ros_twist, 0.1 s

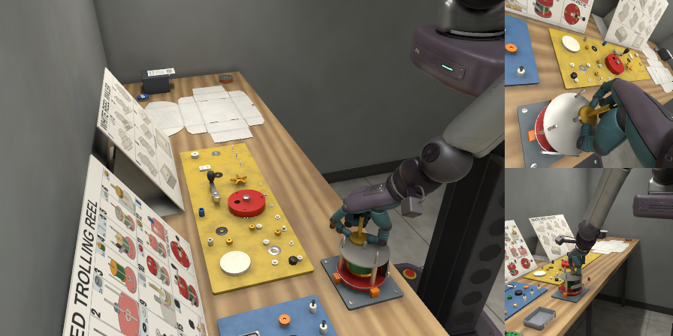R 352 221 78, 0 0 -100, 80 -61 0, 18, tips 16 24 107, 17 68 108, 6 45 63, -10 43 56, -22 42 51. Base. Camera 629 773 614, -11 -84 -53, -99 15 -3

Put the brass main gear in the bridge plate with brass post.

twist: {linear: {x: 0.000, y: 0.000, z: 0.000}, angular: {x: 0.00, y: 0.00, z: 0.00}}
gripper: {position: 0.002}
thumb: {thumb_x: -0.006, thumb_y: -0.009, thumb_z: 0.008}
index: {index_x: 0.000, index_y: 0.000, index_z: 0.000}
middle: {middle_x: 0.000, middle_y: 0.000, middle_z: 0.000}
ring: {ring_x: 0.000, ring_y: 0.000, ring_z: 0.000}
little: {little_x: 0.000, little_y: 0.000, little_z: 0.000}
cmd_vel: {linear: {x: 0.000, y: 0.000}, angular: {z: 0.00}}
